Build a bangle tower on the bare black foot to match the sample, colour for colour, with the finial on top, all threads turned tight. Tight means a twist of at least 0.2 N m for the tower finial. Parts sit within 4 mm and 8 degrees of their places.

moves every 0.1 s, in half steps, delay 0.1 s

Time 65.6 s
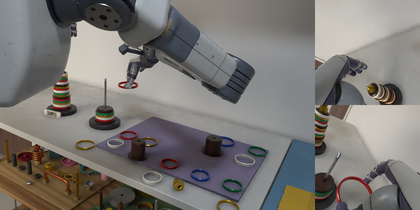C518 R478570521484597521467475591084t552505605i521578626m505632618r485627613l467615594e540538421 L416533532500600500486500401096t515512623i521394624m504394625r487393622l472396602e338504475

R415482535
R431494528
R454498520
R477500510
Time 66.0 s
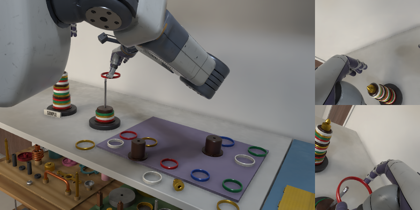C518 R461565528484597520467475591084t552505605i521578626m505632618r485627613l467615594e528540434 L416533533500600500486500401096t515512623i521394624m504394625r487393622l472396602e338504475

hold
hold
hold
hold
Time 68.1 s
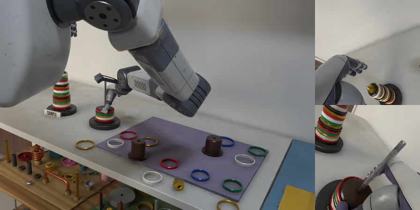C518 R458601529480597516468478592086t552506605i521582626m505632618r485627613l467615594e520552430 L416533532500600500486500401096t515512623i521394624m504394625r487393622l472396602e338504475

Rt500499500i500507499
Ri500503499
Ri500500499
Ri500499500
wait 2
R516500497
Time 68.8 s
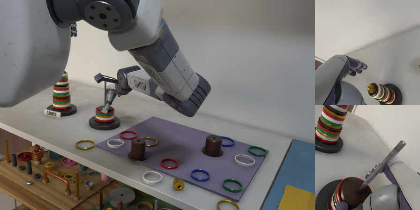C518 R458601529480597516468478592090t552505605i521590625m505632618r485627613l467615594e520552430 L416533532500600500486500401096t515512623i521394624m504394625r487393622l472396602e338504475

R537496495
R561490495
R575482497
R575476497
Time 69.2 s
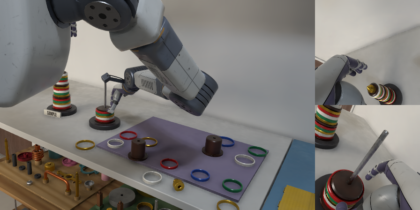C518 R468599528481597516468478592090t552505605i521590626m505632618r485627613l467615594e526549427 L416533532500600500486500401096t515512623i521394624m504394625r487393622l472396602e338504475

R564474498e543468488
R544476498
R530482499
R514488499
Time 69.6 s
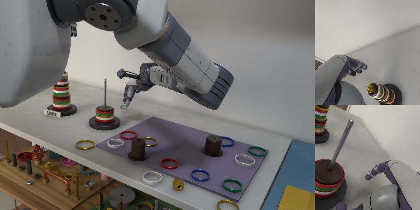C518 R478595528480597516468478592090t552505605i521590626m505632618r485627613l467615594e533544425 L416533532500600500486500401096t515512623i521394624m504394625r487393622l472396602e338504475

hold
hold
hold
Rt478506503i495493489m499447504r502450507l505461512
Rt464512501i495488482m501415474r504416480l511430495
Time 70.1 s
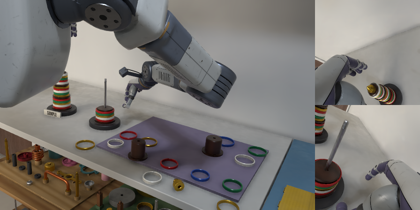C518 R478594528480597516468478592089t552505606i521589625m504629619r485625614l467614596e533543425 L416533532500600500486500401096t515512623i521394624m504394625r487393622l472396602e338504475

Ri497490484m502426451r505425448l511433461
Rt485512497i499496498l506465454
Rt497502499i500500498m501494479r501495475
Rt500499500i500500498l500500494
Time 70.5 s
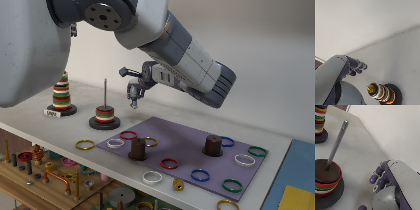C518 R478594528480597516468478592026t517519606i516577611m506544576r490540569l479539563e533543425 L416533532500600500486500401096t515512623i521394624m504394625r487393622l472396602e338504475

Rt499497500r500500498l500500498
Rt498499500
Rt499500500
Ri504494504m500495502r500496503l502498503
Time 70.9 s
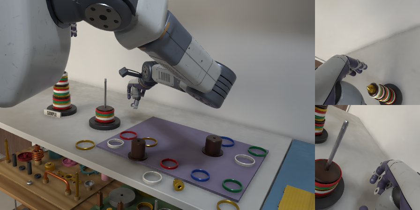C518 R478594528480597516468478592028t515517607i516577608m506543574r490540566l479539560e533543425 L416533532500600500486500401096t515512623i521394624m504394625r487393622l472396602e338504475

Ri505493504m500500506r500501508l501501508
Ri504493504m499504510r499502510l499501508
Ri501495503m499504510r499503510l498502509
Ri500498503m499505510r499504510l498503508
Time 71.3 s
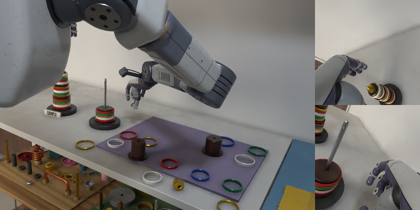C518 R478594528480597516468478592024t516517607i521570612m506543580r490540574l479539566e533543425 L416533532500600500486500401096t515512623i521394624m504394625r487393622l472396602e338504475

Ri500500503m500506510r499505510l499504508
Ri500502503m500507510r499506510l499505508
Ri500503503m500508509r500507509l500506508
Ri500504503m500509509r500508509l500507508
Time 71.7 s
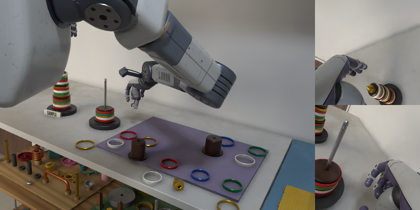C518 R478594528480597516468478592027t516517607i521570616m505550594r488545587l477543577e533543425 L416533532500600500486500401096t515512623i521394624m504394625r487393622l472396602e338504475

Ri500504503m500510509r500509509l500508507
Ri500504503m500511508r500510508l500508507
Ri500504503m500512507r500511508l499509506
Ri500505503m500513506r500512507l499510506
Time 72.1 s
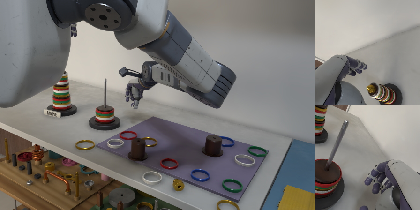C518 R478594528480597516468478592037t516517607i521576621m505564607r488558600l477554588e533543425 L416533532500600500486500401096t515512623i521394624m504394625r487393622l472396602e338504475

Ri500505502m499514505r499512506l499510505
R513500493500502500500i500504501r499509504l499507503
R530500479500508502500i500504501m500510503r499509503l499508503
R556502461500512504500i500504501m500510502r500510503l499508502
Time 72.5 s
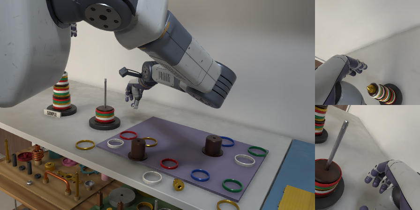C518 R480594527481597516469478593048t516517607i521581623m504580613r488571607l475565594e535543423 L416533533500600500486500401096t515512623i521394624m504394625r487393622l472396602e338504475

R579500443501516506500i500503501m500511502r500510502l499508502
R596502432501520506500i500503501m500511501r500510502l499508501
R601500429501522508500i500503501m500511501r500510501l499507501
R599500428501522508500i500503501m500508501r500508501l500505501
